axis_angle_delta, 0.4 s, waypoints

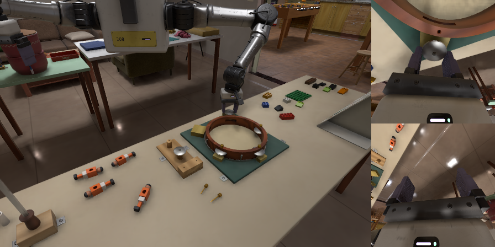R 512 -258 392, 0 0 -100, 0 -100 0, 94. L 246 457 65, 0 0 -100, -1 -100 0, 47. Base. Camera 1088 254 574, -82 -1 -58, -1 100 0

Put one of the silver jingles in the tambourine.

right position: 0.0 0.0 0.0
left position: 0.0 0.0 -1.0; rotation: 0.07 -0.94 0.32 0.1; gripper: 3.7
base: 0.0 0.0 0.0
